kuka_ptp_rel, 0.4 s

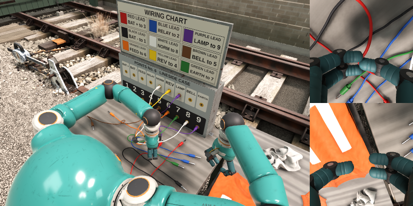R joints 109 102 -71 121 110 -93 -25, 398 -340 1003, 0 0 -100, 34 94 0, 21, tips 0 -19 130, 12 18 131, -12 19 130. L joints 109 30 -71 112 -89 93 149, 353 -49 897, -1 0 -100, 71 71 0, 0, tips 0 6 129, 12 -6 129, -12 -5 131. Torso joints 414. Base. Camera -148 -447 1705, 63 48 -62, 61 -79 1

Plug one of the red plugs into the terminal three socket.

R: GRIP(20.5)
L: PTP_REL {A1 3.13, A2 2.41, A3 4.78, A4 3.81, A5 6.01, A6 3.69, A7 -17.78}
